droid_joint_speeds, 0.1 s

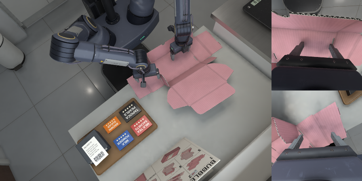R joints 10 42 34 112 -52 49 -89, 412 -85 45, 1 9 -100, -54 -84 -8, 100. L joints -13 37 -6 116 -30 33 27, 403 151 15, 0 0 -100, 13 99 0, 89. Torso joints 478. Base. Camera 821 -305 1051, -37 12 -92, 61 78 -14

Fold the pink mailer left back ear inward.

[0.04, 0.06, 0.03, 0.06, -0.17, 0.06, -0.49, 0.09, 0.00, 0.00, 0.00, 0.00, 0.00, 0.00, 0.00, 0.18, 0.000, 0.000, 0.000, 0.00]
